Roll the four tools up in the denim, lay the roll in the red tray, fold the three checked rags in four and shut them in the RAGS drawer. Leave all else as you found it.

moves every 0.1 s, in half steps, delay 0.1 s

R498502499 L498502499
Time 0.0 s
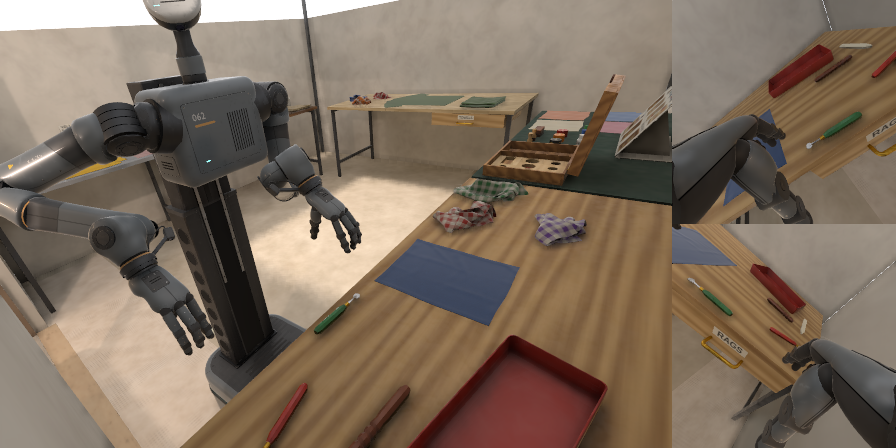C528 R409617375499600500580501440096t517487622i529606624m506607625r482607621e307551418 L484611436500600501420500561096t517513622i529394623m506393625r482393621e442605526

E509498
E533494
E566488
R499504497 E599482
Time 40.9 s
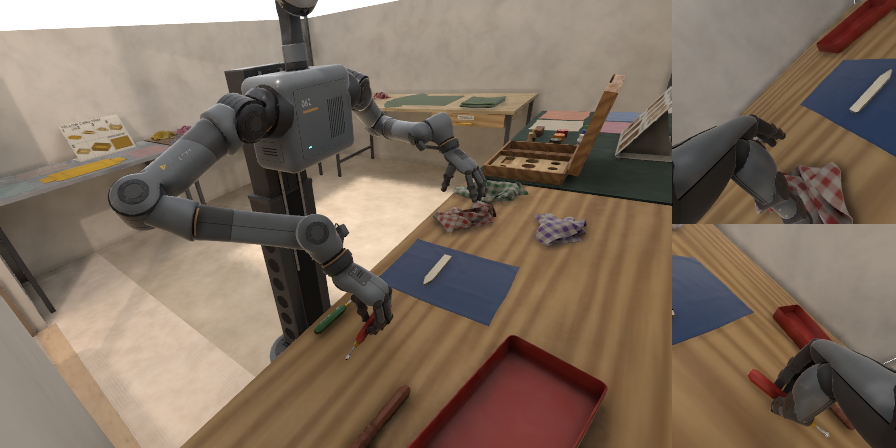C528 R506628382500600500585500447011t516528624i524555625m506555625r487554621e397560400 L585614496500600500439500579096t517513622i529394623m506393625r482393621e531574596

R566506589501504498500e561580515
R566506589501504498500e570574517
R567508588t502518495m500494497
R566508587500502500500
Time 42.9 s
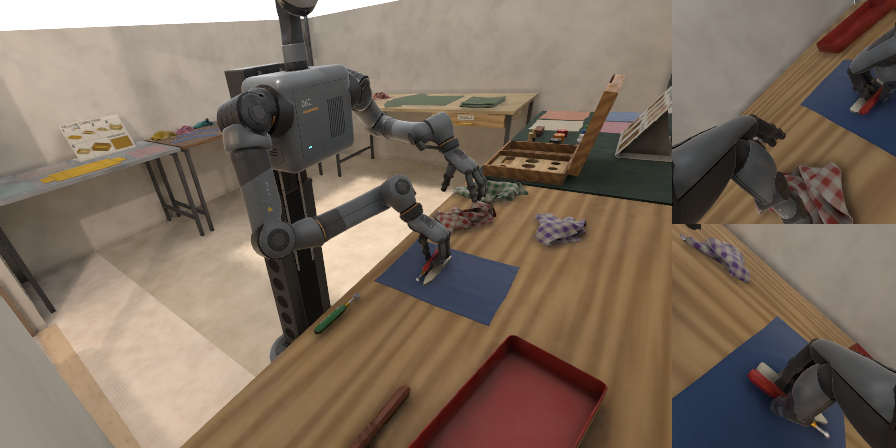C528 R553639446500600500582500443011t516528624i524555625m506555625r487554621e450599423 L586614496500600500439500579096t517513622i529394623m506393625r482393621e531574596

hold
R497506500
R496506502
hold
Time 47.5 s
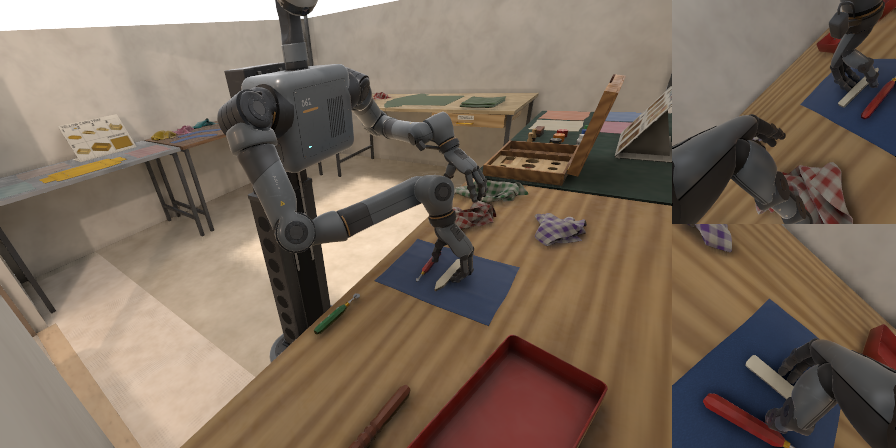C528 R558638435474594521574534441050t517513624i527580625m506580625r484580621e463596422 L586614496500600500439500579096t517513622i529394623m506393625r482393621e531574596

R480502517
R479502516
R479502516502498501500
R483502514
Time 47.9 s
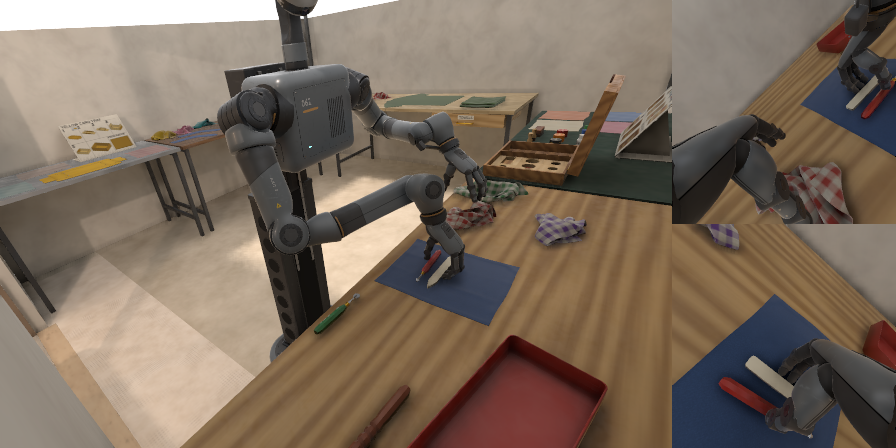C528 R553638438474594521574534441050t517513624i527580625m506580625r484580621e460597423 L586614496500600500439500579096t517513622i529394623m506393625r482393621e531574596

R489502509
R493502505
hold
hold
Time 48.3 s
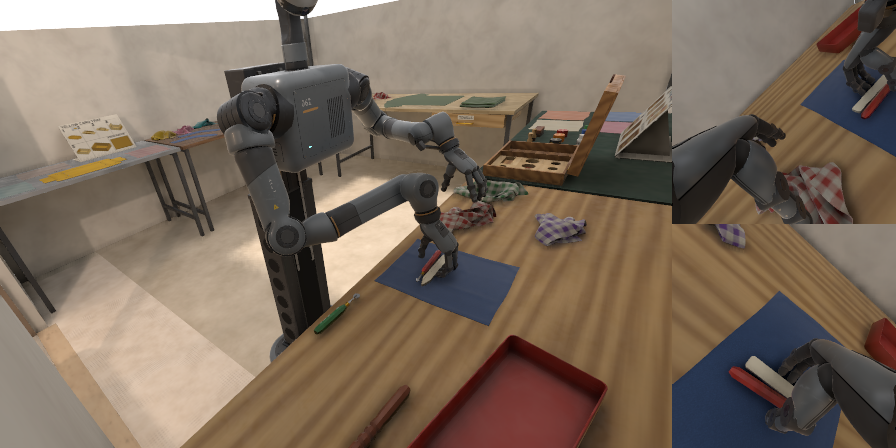C528 R551638441473594522574534442050t517513624i527580625m506580625r484580621e458598424 L586614496500600500439500579096t517513622i529394623m506393625r482393621e531574596

hold
R501492498498500499500t500503500i500499500m500499500r500497500
R503482497497500497500t500507499i500497499m500498499
R504472495495500496500t500503500i500498500m500497500r500498500
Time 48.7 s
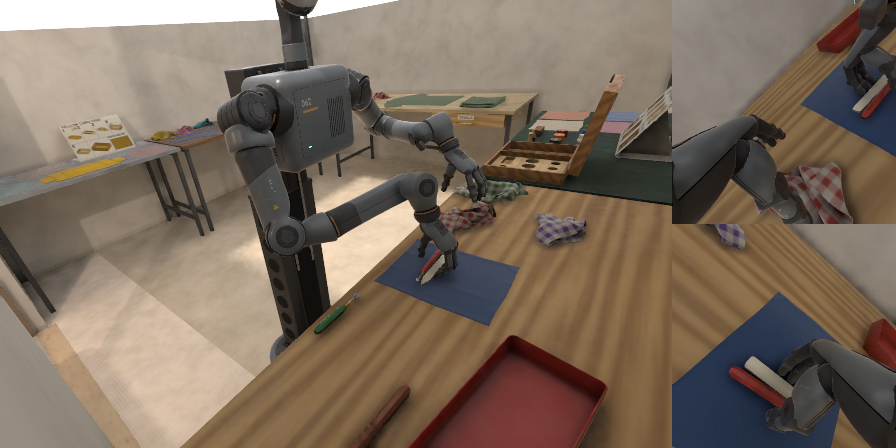C528 R551637441474594521574534442048t517515624i527580625m506579625r485579621e458598424 L586614496500600500439500579096t517513622i529394623m506393625r482393621e531574596

R502466494495500493500t500504500i500498500m500498500
R497472495495500493500t500498500e496496486
R491484492495500493500
R476494485495500493500t500498500
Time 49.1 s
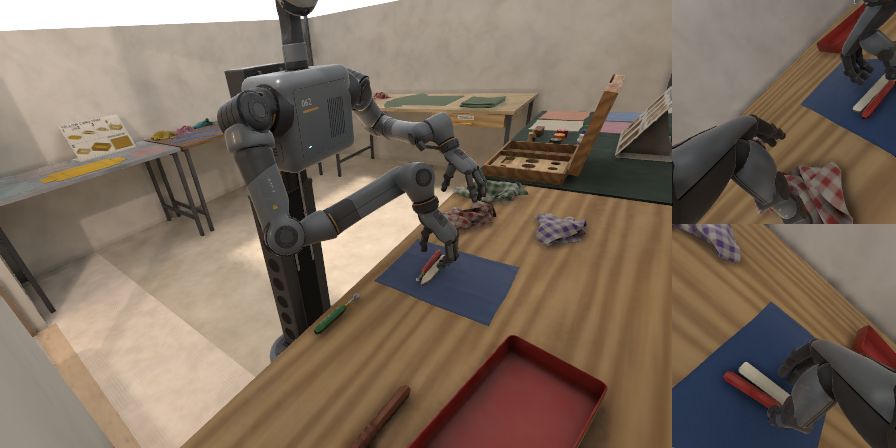C528 R551630439478596518575528441043t517518623i526577625m506577625r485578621e457597422 L586614496500600500439500579096t517513622i529394623m506393625r482393621e531574596

R458500472495500493500
R437502460494500492500
R421502451494502492500
R410504445494502495500
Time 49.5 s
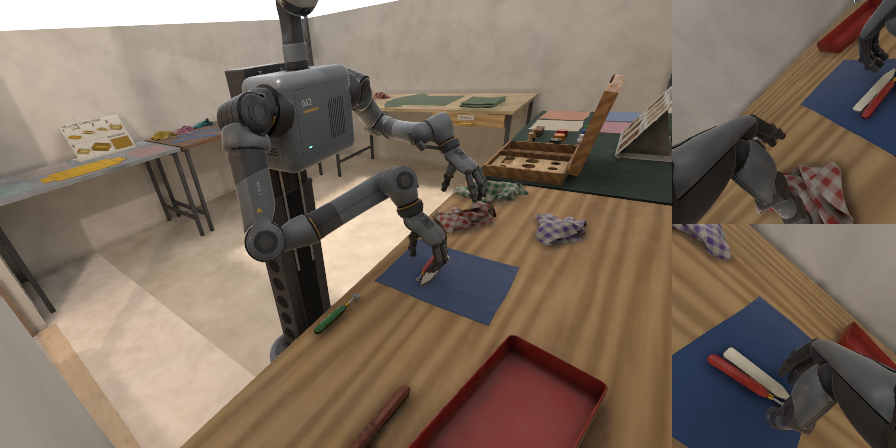C528 R540630432484598513577521440044t517516623i526577625m506577625r485578621e446598419 L586614496500600500439500579096t517513622i529394623m506393625r482393621e531574596

R409504444494502495500
R412504449494500495500e389466482
R417502453494500495500e395458488
R425504458497502495500e407456495
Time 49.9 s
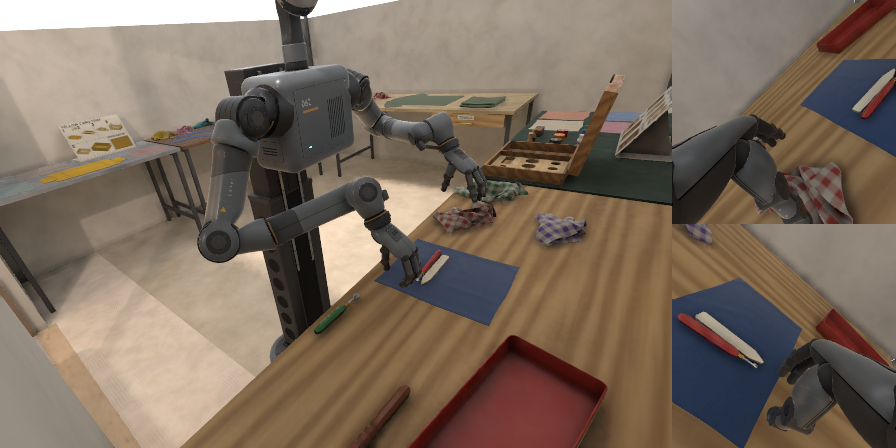C528 R521630421488599509577515438044t517516623i526577625m506577625r485578621e422593415 L586614496500600500439500579096t517513622i529394623m506393625r482393621e531574596

R433506462497502495500
R436506464495502496500
R436506467495502496500
R436508467495502496500
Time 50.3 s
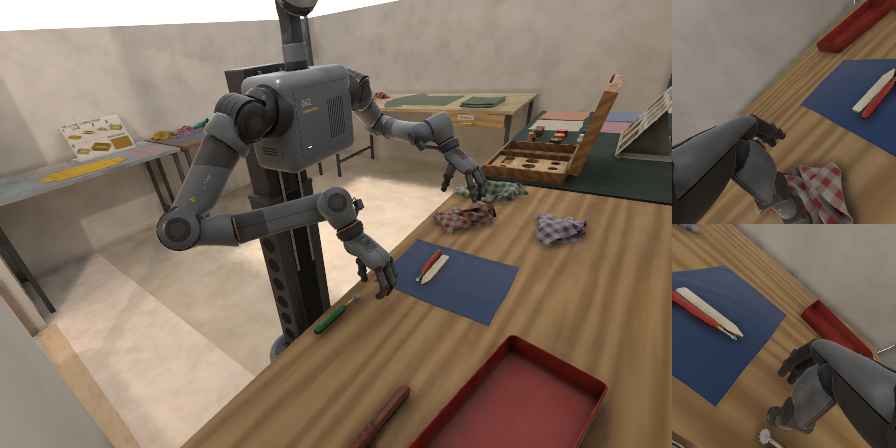C528 R506631412492599507577510437044t517516623i526577625m506577625r485578621e403583415 L586614496500600500439500579096t517513622i529394623m506393625r482393621e531574596

R438510468495502496500
R439510470497502497500
R441512471497502497500
R442512472497502497500e452444517
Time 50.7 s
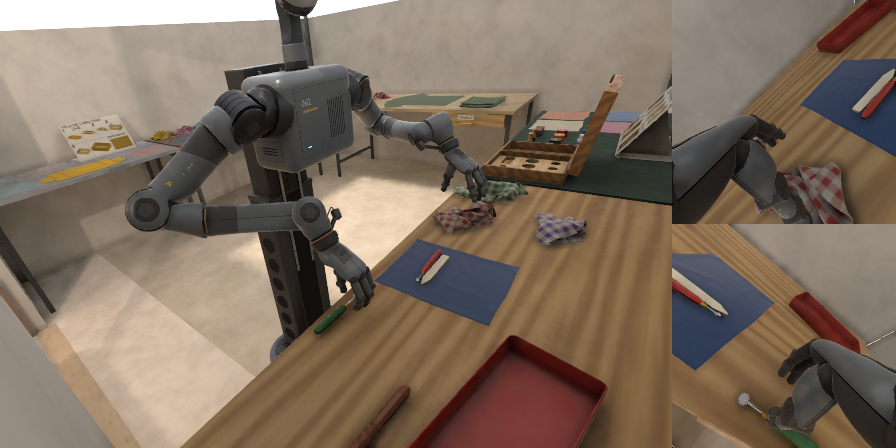C528 R493632405495600504576506435044t517516623i526577625m506577625r485578621e388571419 L585614496500600500439500579096t517513622i529394623m506393625r482393621e531574596

R444512474497502497500e459446518
R454512480e470460517
R469510487498502499500e480476514
R485506493
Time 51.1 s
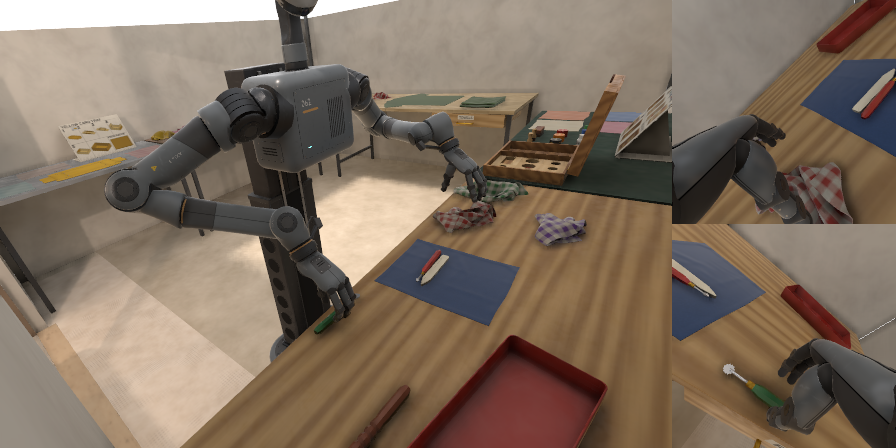C528 R482634401497600503576504435044t517516623i526577625m506577625r485578621e379560423 L585614496500600500439500579096t517513622i529394623m506393625r482393621e531574596

hold
R500502500
hold
R500504500
R500512500498500499500
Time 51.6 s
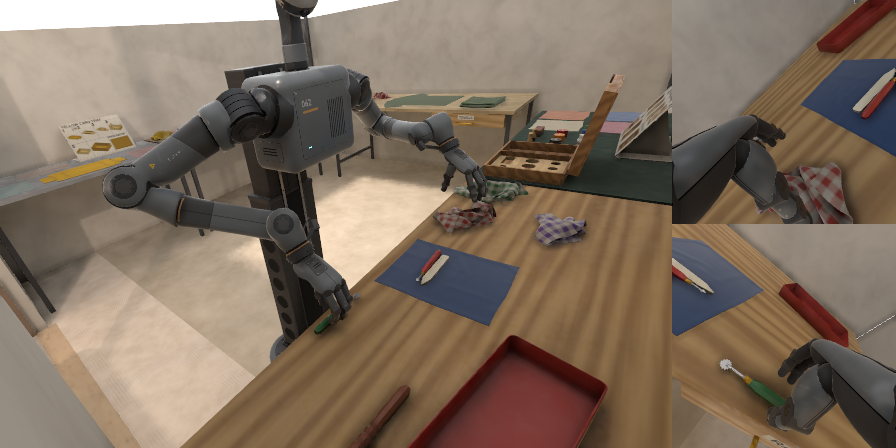C528 R481634400498600503575504434044t517516623i526577625m506577625r485578621e378559424 L586614496500600500439500579096t517513622i529394623m506393625r482393621e531574596

R500520500
R500524500498500499500
R500524500497500497500
R499524502
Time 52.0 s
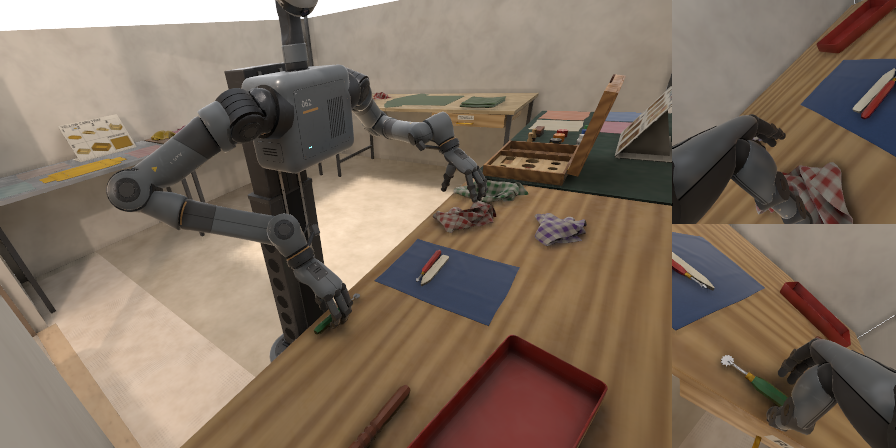C528 R481638400498600502575502434044t517516623i526577625m506577625r485578621e378561425 L586614496500600500439500579096t517513622i529394623m506393625r482393621e531574596

R499522502498500499500
R500514500498500499500
hold
hold
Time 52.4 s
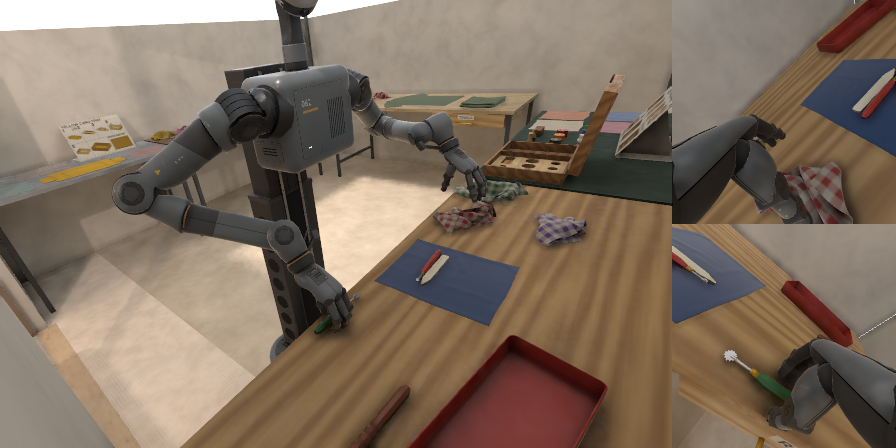C528 R481641400500600500575500434044t517516623i526577625m506577625r485578621e379564428 L586614496500600500439500579096t517513622i529394623m506393625r482393621e531574596

Rt500503500i500497500m500497500r500497500
Rt500505500i500495500m500495500r500495500
Ri500495500m500495500r500495500
Ri500495500m500495500r500495500
Rt500505500i500495500m500495500r500495500
